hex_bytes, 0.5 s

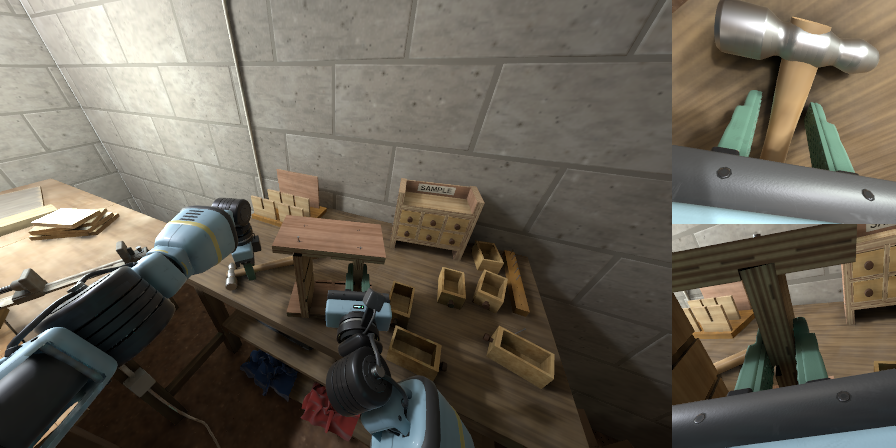R 46 357 342, 7 -1 100, 100 1 -7, 18. L -256 498 478, 1 100 1, -34 -1 94, 40. Base. Head -4 35. Camera 1331, 0 57 82, 100 0 0

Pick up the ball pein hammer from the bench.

8008057FF800800800FFF800800800800800800FFF800800800800800
